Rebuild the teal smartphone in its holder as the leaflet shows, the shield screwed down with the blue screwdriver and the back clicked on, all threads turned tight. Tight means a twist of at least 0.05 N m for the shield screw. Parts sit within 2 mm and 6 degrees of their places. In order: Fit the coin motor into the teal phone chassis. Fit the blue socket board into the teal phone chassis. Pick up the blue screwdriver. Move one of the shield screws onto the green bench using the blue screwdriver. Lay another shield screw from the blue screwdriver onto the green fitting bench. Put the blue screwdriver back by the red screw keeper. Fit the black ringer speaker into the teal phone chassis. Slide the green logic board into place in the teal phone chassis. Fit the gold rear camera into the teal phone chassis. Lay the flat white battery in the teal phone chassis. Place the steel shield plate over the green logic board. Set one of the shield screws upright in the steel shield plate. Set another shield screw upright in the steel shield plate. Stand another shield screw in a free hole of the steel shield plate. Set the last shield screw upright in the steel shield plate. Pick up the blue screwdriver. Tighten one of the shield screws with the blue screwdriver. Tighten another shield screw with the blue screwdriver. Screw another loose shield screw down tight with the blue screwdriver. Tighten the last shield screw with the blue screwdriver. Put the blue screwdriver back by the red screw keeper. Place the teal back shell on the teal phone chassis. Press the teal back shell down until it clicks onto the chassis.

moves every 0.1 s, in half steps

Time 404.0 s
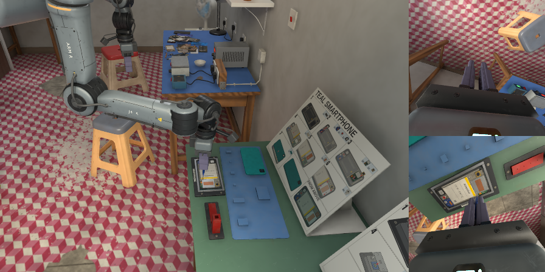C535 R506664434500600500478500402007e422600436 L420637566500600500469500595015e355540580

R496504499500602500500
R496504501501604502500
R496504501501604502500
R496504501500604500500
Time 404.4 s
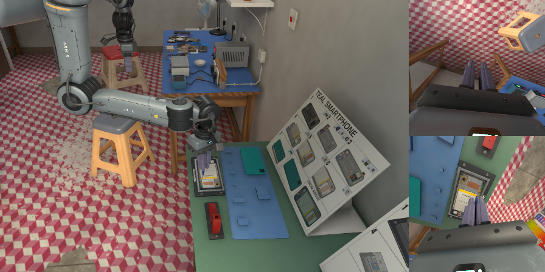C535 R505664434500600500415500447007e418600436 L420637566500600500469500595015e355540580

R498504501500604500500
R498504501501604502500
R498504501500604500500
R498504501500602500500
